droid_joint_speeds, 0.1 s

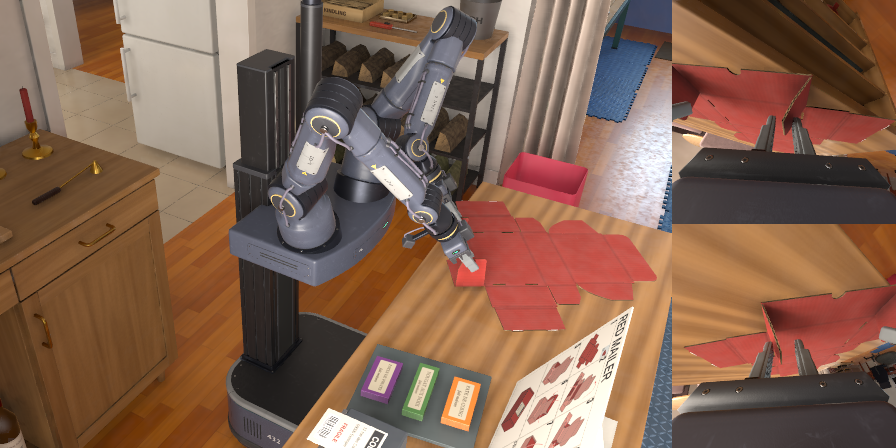R joints 5 27 14 123 -9 5 -23, 458 -77 62, 41 45 -79, -59 79 14, 30. L joints -19 33 28 137 -92 59 147, 366 76 64, 59 15 -80, -42 90 -14, 23. Torso joints 491. Base. Camera 783 -1352 990, -39 74 -55, 87 49 3

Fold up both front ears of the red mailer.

[-1.24, 0.21, -1.38, 0.27, 0.30, -1.08, 0.00, 0.78, -0.25, 0.39, -0.20, -0.07, 0.14, 0.54, 0.21, 0.84, 0.001, 0.000, 0.000, 0.00]
